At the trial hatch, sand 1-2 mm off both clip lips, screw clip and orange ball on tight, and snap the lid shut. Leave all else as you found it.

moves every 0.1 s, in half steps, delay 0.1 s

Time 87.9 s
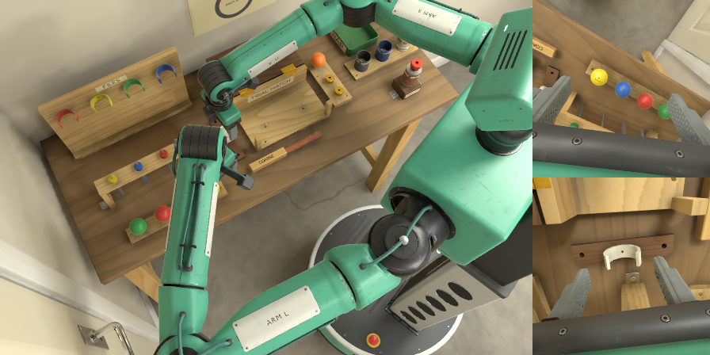C567 R473797414501600500557500418072e556720455 L472756352500600500435500424110e470713261

hold
hold
R504498498500500500500
hold
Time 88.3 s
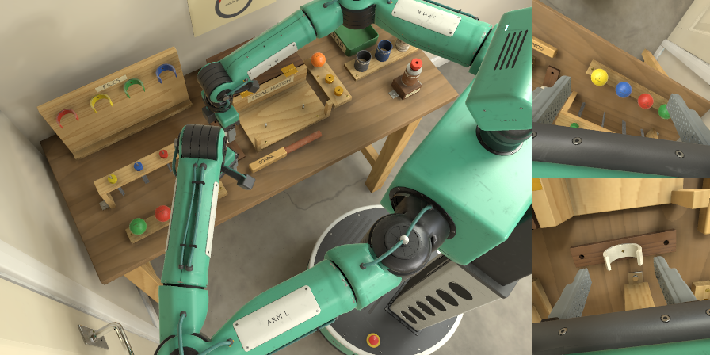C567 R473798414500600500554500416072e555721454 L472755353500600500435500424110e470713261

R504500500
R507512501
R509528500
R509540500502500499500
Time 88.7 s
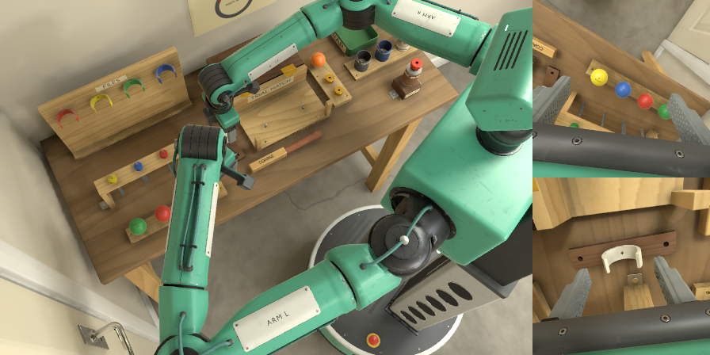C567 R473800414500600500553500415072e555722454 L472755352500600500435500424110e470713261

R506542499
R504534498
R504524500
R503510501
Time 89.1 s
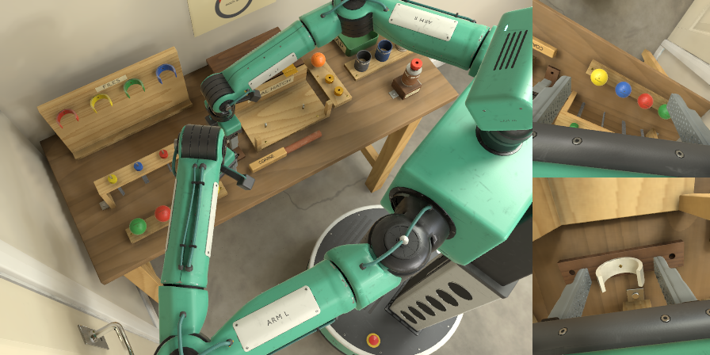C567 R474809414501600500553500415072e555727453 L472756352500600500435500424110e470713261

R503502501
hold
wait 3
R507496501
hold
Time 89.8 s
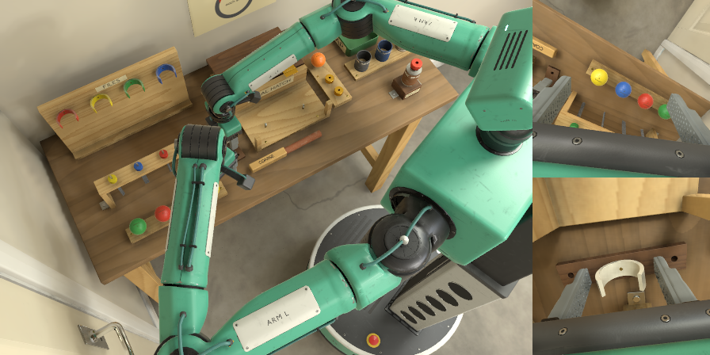C567 R474810414501600500553500415072e555728452 L472756352500600500435500424110e470713261

hold
hold
R502498499501500502469 L503498501500500500460
L503498501500500500460
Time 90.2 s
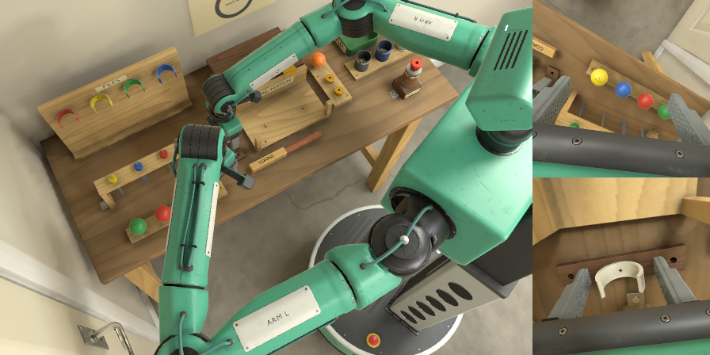C567 R475810414501600501553500415072e555727453 L472756353500600500435500424109e470713261

L504498500500500500460
L504498500500500500472
hold
R503498501
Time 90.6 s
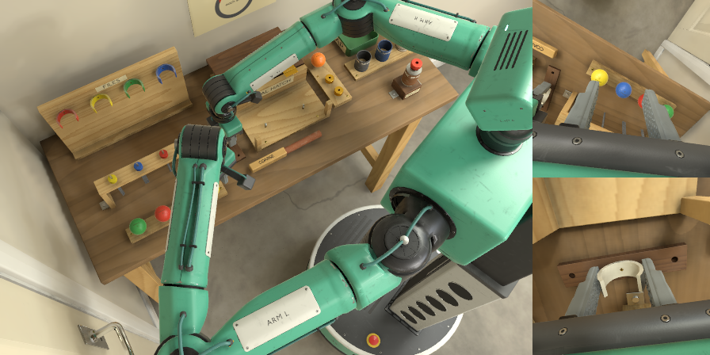C567 R475810414500600501553501415047e555727453 L472756353500600500435500424050e470713261

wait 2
R503494501 L503498501500498500500
R503474501 L510506506497488495500
R503450501500498500500 L518518517496476488500
R504424500499492498500 L532538535495464482500
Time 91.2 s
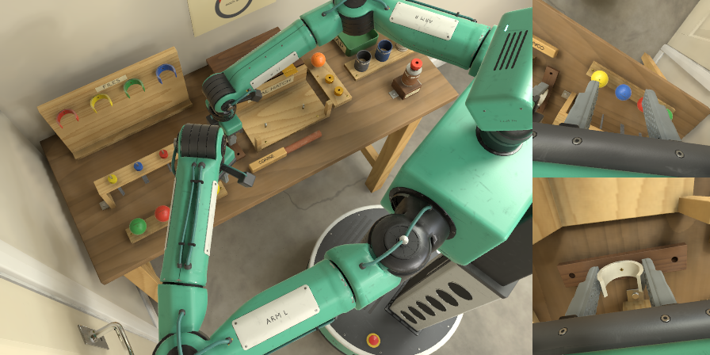C567 R475806414500600501554501416047e556726454 L473757353503600499440501420050e470713262

R506408499499484498500 L545554551497456477500
R510394502501476497500 L552564560498454474500
R513394500503472496500 L553566562500456475500
R516392501503468496500 L552566563501456477500
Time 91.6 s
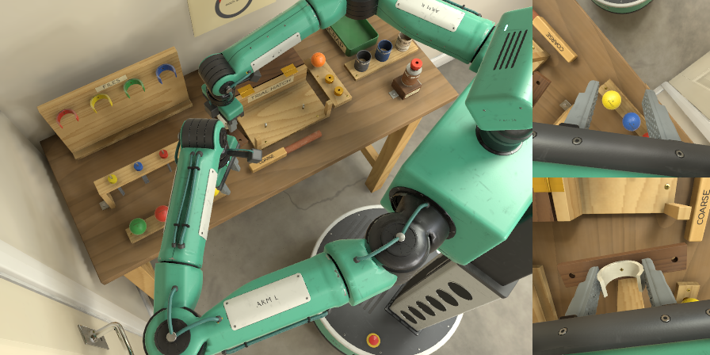C567 R476787414501600501564500424047e557716456 L482769365520598500468507405050e465717271

R521390500504462495500 L552566563504456478500e489532540
R529390503504456495500 L551566566507456478500e492530536
R535394502504450495500 L551566566508456480500e495542534
R538398503507444496500 L548566565509454479500e499546528
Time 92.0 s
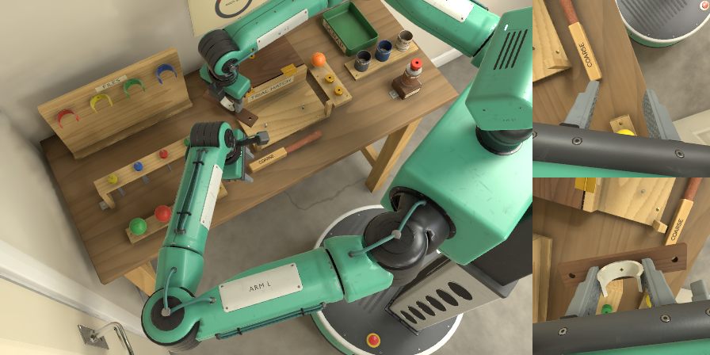C567 R480764415503600505584500446047e559702459 L492784378534593512502512401050e463724280

R543402504507438496500 L546564566509454479500
R547414502507436496500 L542556557511458483500
R549424503508434498500e530452518 L535550549512462485500
R549434503509432500500 L526536536511468487500
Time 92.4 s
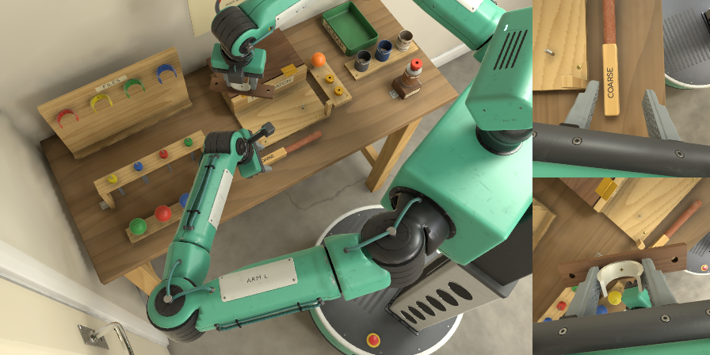C567 R489745415501599512599500489047e564691462 L501797391541586529535515408050e463734285

R549444503509434500500 L517522523507478492500
R551454502509434500500 L508508511505488497500
R549464503507434501500
R549470503506432503500 L503498501
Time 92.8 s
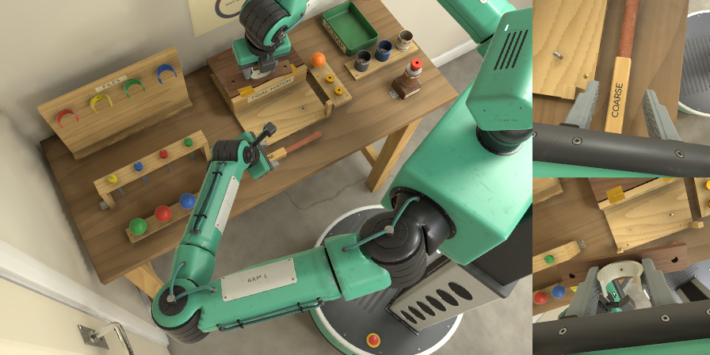C567 R499734416493598517592500538047e572683467 L504802396540583539548517414050e464739285

R548476502506432503500 L503498501500500500500
R550484501507434505500
R549492499506434506500
R547500500504434507500
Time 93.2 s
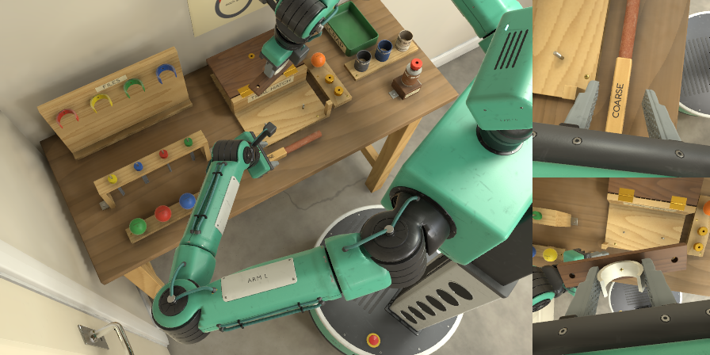C567 R509729416481597516563500578047e581681475 L504802396540582540548517414050e464739285

R546508498503434505500e547520541
R546516498503434505500
R544522497502434508500
R541534496500434509500
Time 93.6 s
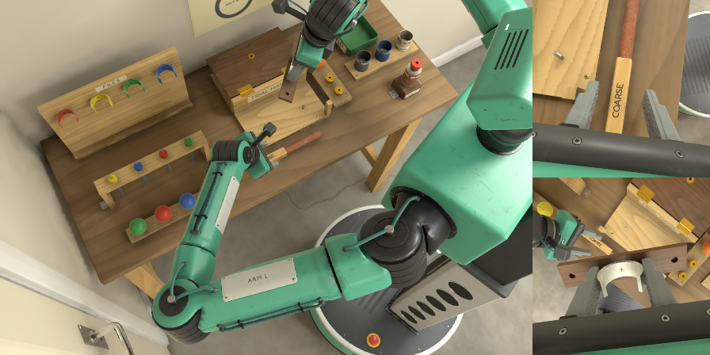C567 R518732416471595506518499598047e591686484 L504802396540582540548517414050e464739285

R538544496499434507500
R534556496498440505500
R527560495498450505500
R518554495498462505500
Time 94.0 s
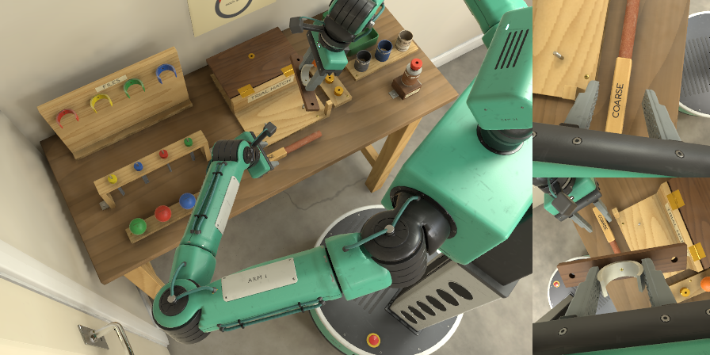C567 R525742415466594491472500596047e600698492 L504802396540582540548517414050e464739285

R508540498499476503500
R504522498500488500500
hold
hold
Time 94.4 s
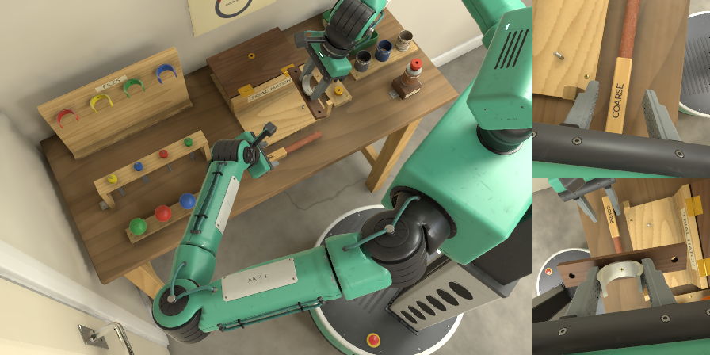C567 R526750414466593485458500591047e604706495 L504802396540582540548517414050e464739285

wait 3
L504498498
L504498500
L504498500
hold
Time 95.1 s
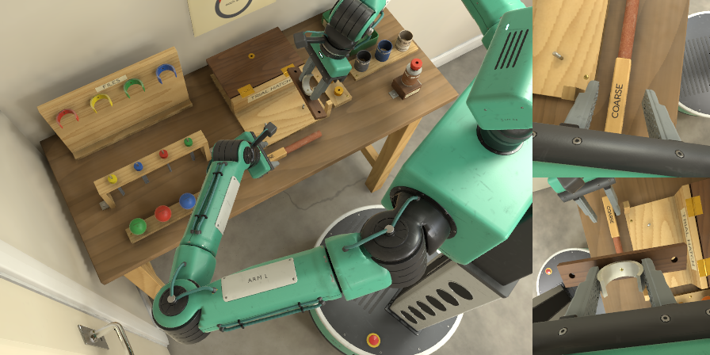C567 R526750414466593485458500591047e604706495 L504802396540582540548517414050e464739285

hold
L510514506
L516528514
L521538518
L522538520
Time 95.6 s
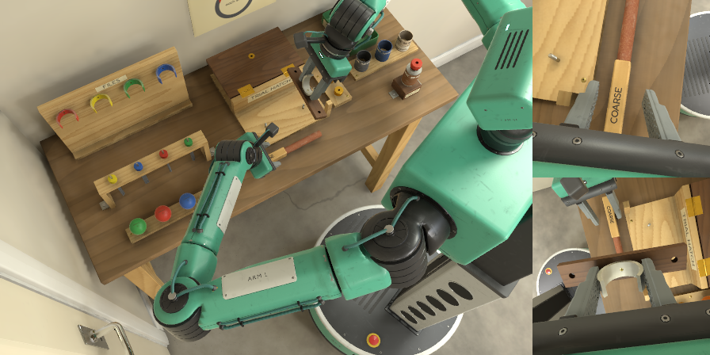C567 R526750414466593485458500591047e604706495 L505805397540583539548517414050e464741287

L520532517
L515522510
L509510504
hold
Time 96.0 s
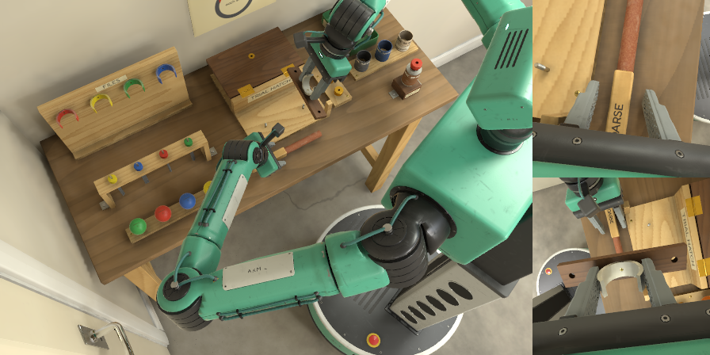C567 R526750415466593485458500591047e604706495 L509812401540583539548517414050e465745292

L503500501
hold
L503500501500498500460
L503500501500498500460
L503500501500500500460
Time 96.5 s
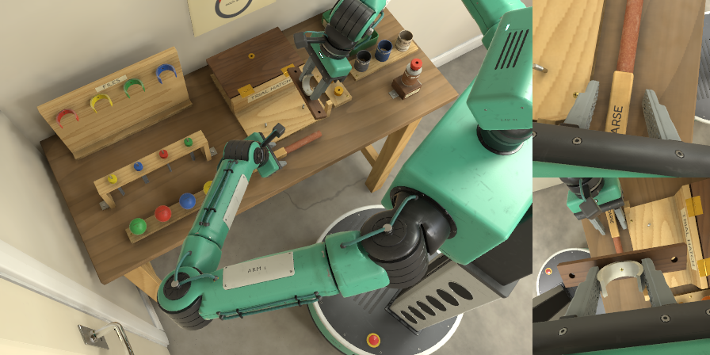C567 R526750414466593485458500591047e604706495 L509812401540583539549517414044e465745292

L502498499500500500476
hold
hold
L499496498
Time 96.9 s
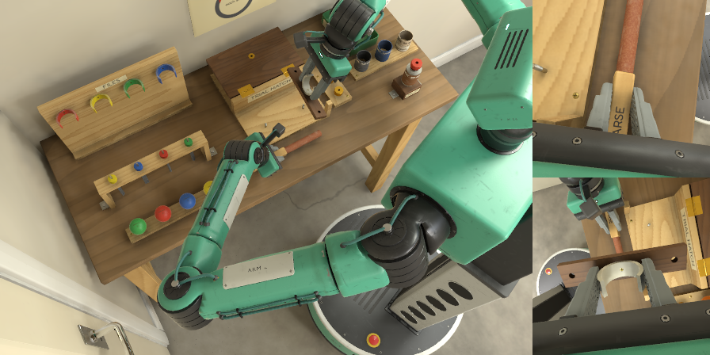C567 R526750415466593485458500591047e604706495 L509813401540583539549517414021e465745292

L493480490
L484462483e495472482
L476444476499502498500
L470428473498502496500
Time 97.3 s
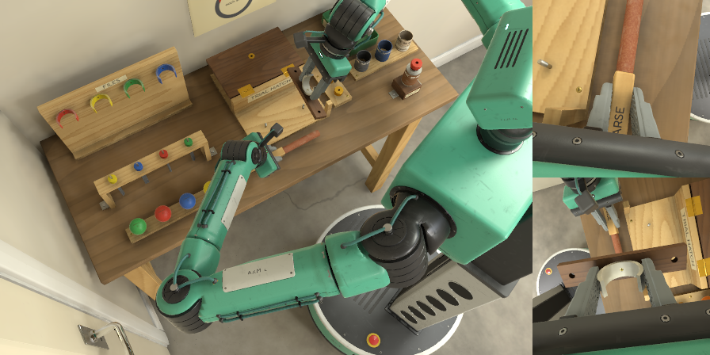C567 R526750415466593485458500591047e604706495 L507809399540583539549517414021e464743290

L466418475499502494500
L463410481498504492500
L461406487496504488500
L462404493496504488500
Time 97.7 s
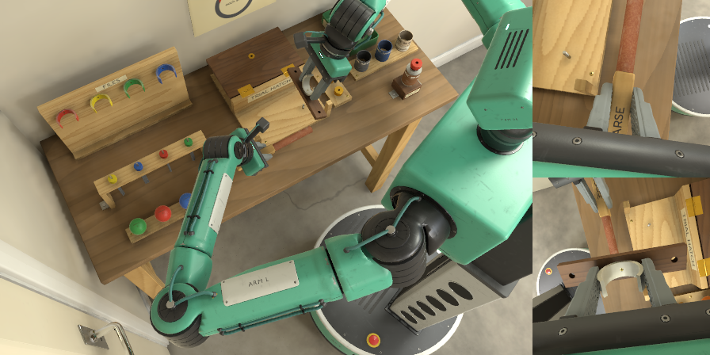C567 R526750414466593485458500591047e604706495 L500792394544581538548514413021e464735282

L466404500498504488500
L468402503497504486500e491468514
R504498500 L472402508497506486500
L477404512497506486500
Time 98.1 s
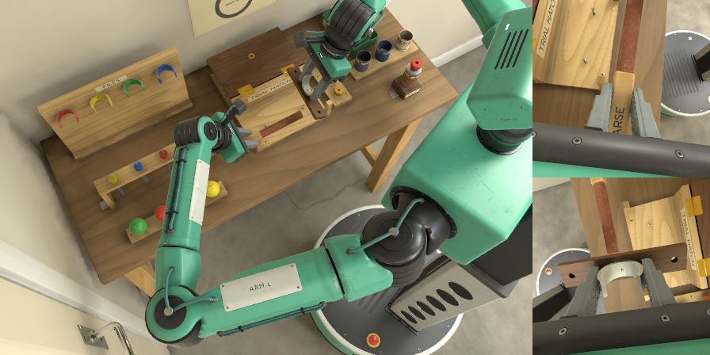C567 R526750414466593485458500591047e604706495 L492772393553577535547507412021e463728282

L493418517497506486500
L509434520497506486500
L524460519
L528480515
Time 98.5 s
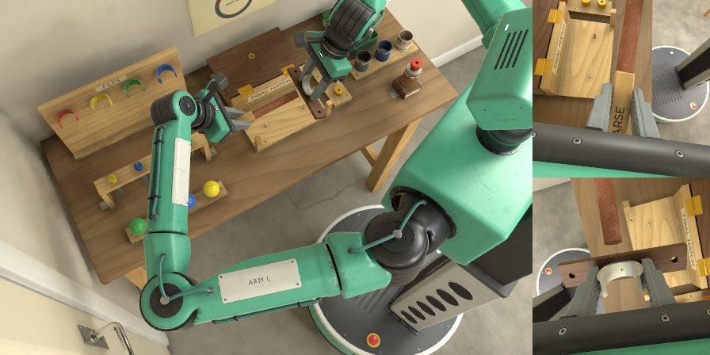C567 R526750414466593485458500591047e604706495 L489754397563572531543501410021e461724288

L523492508500500500500
hold
hold
hold
